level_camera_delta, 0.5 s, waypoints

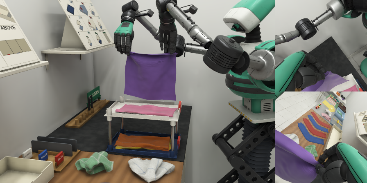R -45 136 1243, 0 100 1, -23 1 -97, 0, tips 20 49 119, 21 62 126, 5 42 123, -12 47 122, -28 49 109. L 146 129 1194, 1 100 0, -20 0 -98, 0, tips 14 -51 123, 21 -63 125, 4 -61 125, -13 -58 121, -28 -60 109. Base. Camera 556, 0 25 97, 100 0 0

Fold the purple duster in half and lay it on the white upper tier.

R498526483t496504499i499489496m500500500r500500500l500500500 L497521482500500500500t503483493i499508498m500504499r500499500l500500500 B500501500
